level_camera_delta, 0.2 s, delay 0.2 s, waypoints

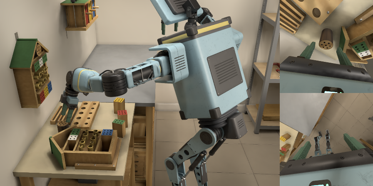R 188 490 1870, 0 100 0, 73 0 68, 110. L -386 766 1268, -30 94 -18, 49 -1 -87, 71. Base. Camera 1665, -1 45 89, 100 1 0

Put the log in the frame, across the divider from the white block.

R500500500500500500500 L500510500500500501500 B500500500
